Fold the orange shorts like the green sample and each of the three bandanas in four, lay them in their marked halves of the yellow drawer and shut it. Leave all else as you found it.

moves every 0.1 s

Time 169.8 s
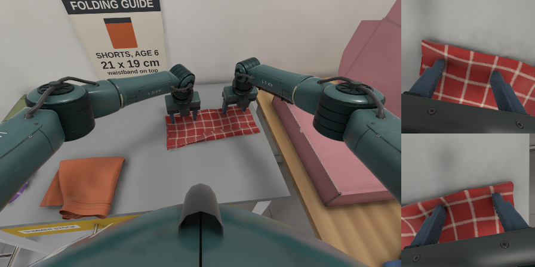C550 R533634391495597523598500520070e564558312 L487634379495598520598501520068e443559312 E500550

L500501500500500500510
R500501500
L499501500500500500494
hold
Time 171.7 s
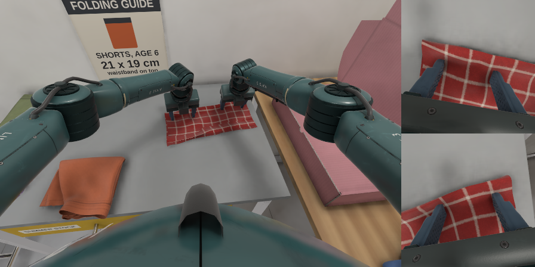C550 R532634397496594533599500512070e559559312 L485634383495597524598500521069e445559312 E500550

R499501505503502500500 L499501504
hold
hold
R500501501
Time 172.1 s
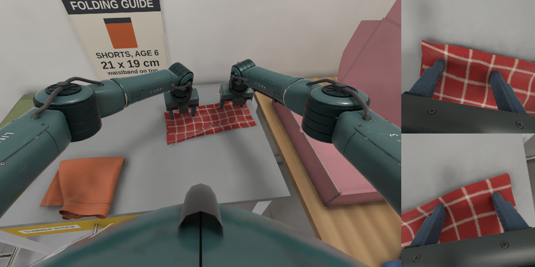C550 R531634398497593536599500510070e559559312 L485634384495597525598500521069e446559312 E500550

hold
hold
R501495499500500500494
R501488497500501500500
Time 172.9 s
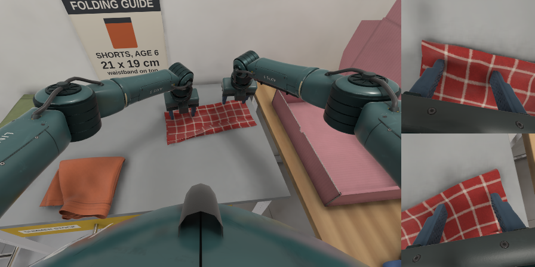C550 R533626395498594534600501503064e568554312 L485634384495597525598500521069e446559312 E500550

R507492491495515504494
R507493491495515504500
R508495491495515504494
R509495491495515504494
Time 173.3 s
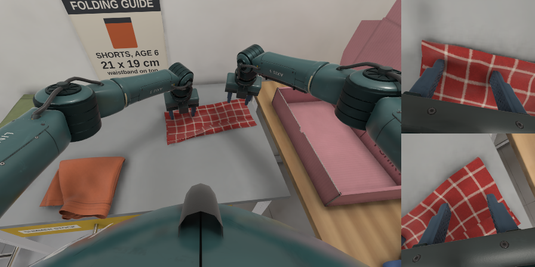C550 R536623391500596528598506481055e572552312 L485634384495597525598500521069e446559312 E500550

R510496491495516504494
R510496491496516503494
R509497491496515503494
R509498492495515504494
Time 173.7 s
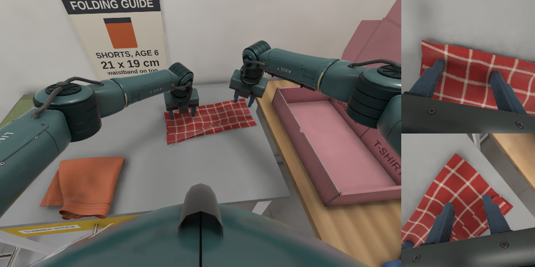C550 R540621387501598522591509459043e576550312 L485634384495597525598500521069e446559312 E500550

R508499492495515504500
R508500492495515503500
R507500492496515503500
R507500492496515503500
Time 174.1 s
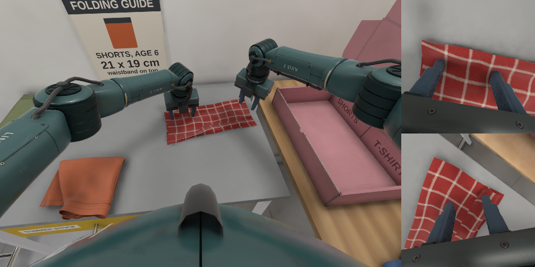C550 R544621384500599515578509439040e578550311 L485634384495597525598500521069e446559312 E500550

R506501492496515502500
R506501493497516501500
R505501493497516501500
R505501493497516501500
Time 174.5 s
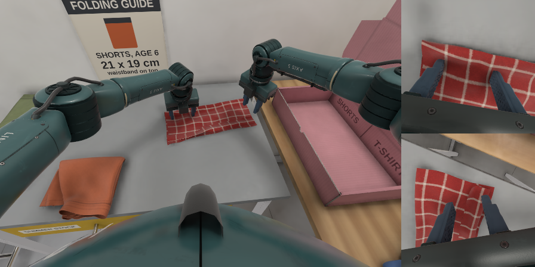C550 R546621381500600510562508422040e580550310 L485634384495597525598500521069e446559312 E500550

R504502493497516501500
R504502493497516501500
R505502494496516501500
R505503494496515501500
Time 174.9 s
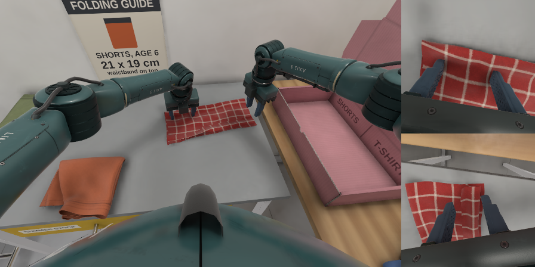C550 R548621378501600505541504409040e582551310 L485634384495597525598500521069e446559312 E500550

R504504495497515501500
R503504495498514500500
R502503496498511500500
R502502497498507500500
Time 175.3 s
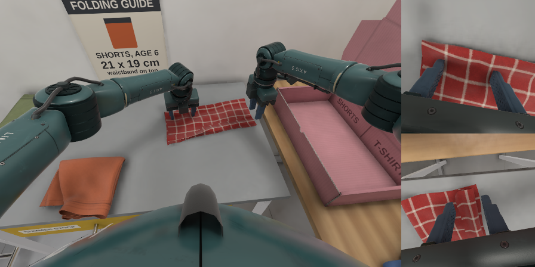C550 R549623376501600501523501403040e582551310 L485634384495597525598500521069e446559312 E500550

hold
hold
hold
R499503501500500501504
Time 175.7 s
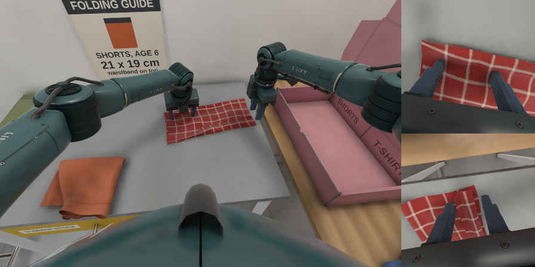C550 R550623375500600500520500402040e582552310 L485634384495597525598500521069e446559312 E500550

R498505502
R497507503
R496508503
R496510504
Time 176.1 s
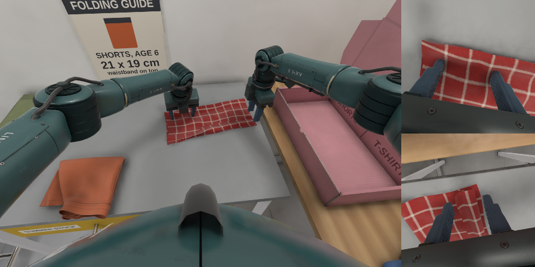C550 R548626376500600500520500402044e579553310 L485634384495597525598500521069e446559312 E500550

R497510504
R497508503
R498505502
hold
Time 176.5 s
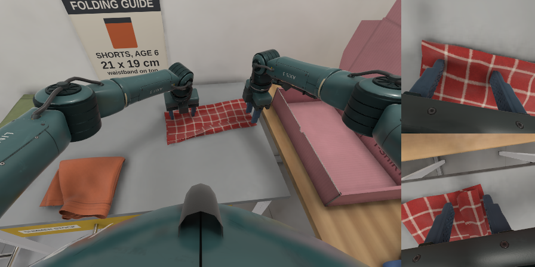C550 R547629378500600500520500402044e576555311 L485634384495597525598500521069e446559312 E500550

R499501501
hold
hold
hold
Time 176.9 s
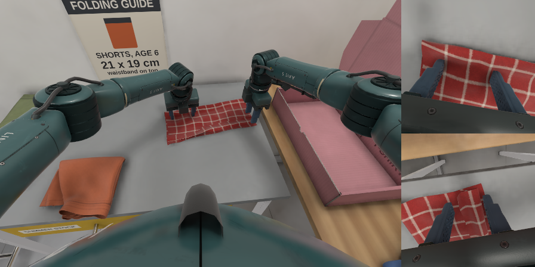C550 R547629378500600500520500402044e575555311 L485634384495597525598500521069e446559312 E500550

R501503501501500500494
R501506502
R500507502500500500493
R499507502
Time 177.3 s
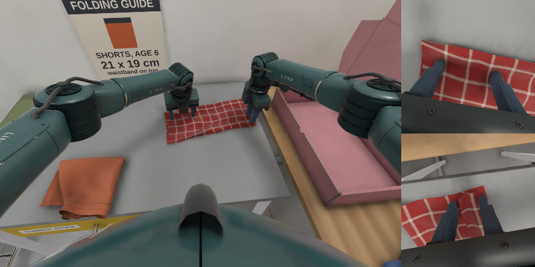C550 R547631378500600500520500402031e574556311 L485634384495597525598500521069e446559312 E500550

R500507502
R500507502500499499500
R500504502
hold
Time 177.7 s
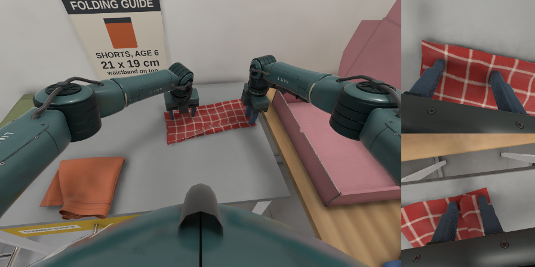C550 R547634379500600500521500402031e571557311 L485634384495597525598500521069e446559312 E500550

hold
hold
R500500498500501500494
R500500496
R501501495500500501494
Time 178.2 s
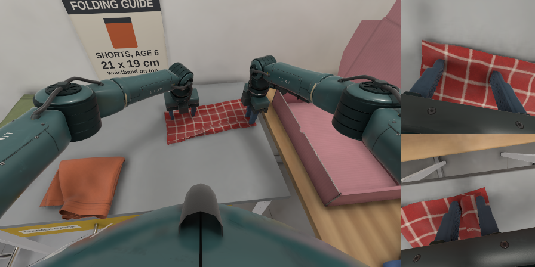C550 R547634378500600500520500402025e573557311 L485634384495597525598500521069e446559312 E500550

R501501494500500501494
R501501494500500500494
R501500495500500500494
R500500497500500500494
